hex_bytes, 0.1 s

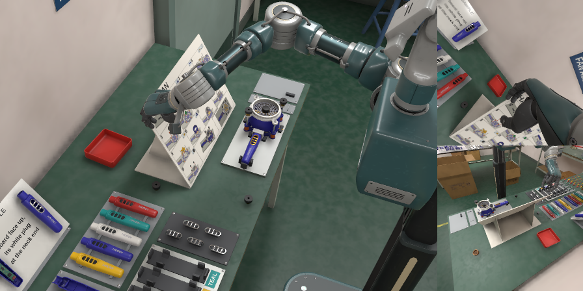R -108 957 996, 6 96 29, -96 -2 28, 36, tips 15 21 125, 24 72 126, 6 72 125, -10 40 66, -21 39 59. Base. Camera 1963, 4 72 69, 100 -5 0

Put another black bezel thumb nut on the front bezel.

8768218F880C7EB7B89F8800800800800800800800800800800800800800800800800800800
